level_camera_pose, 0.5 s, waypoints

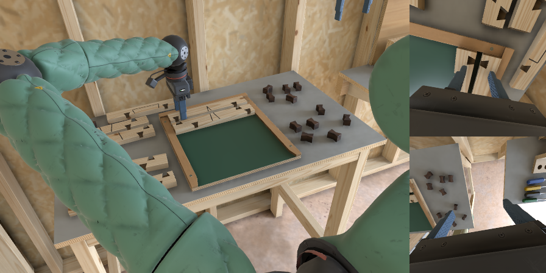R 462 362 1103, 0 100 0, 90 0 44, 110. L -117 580 905, 0 100 0, -35 0 94, 49. Camera 641, -4 61 79, 100 6 0
R615590526500600500590500544110 L471645476500600500465500594049

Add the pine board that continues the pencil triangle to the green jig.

R616590526 L422645475500600500464500593054
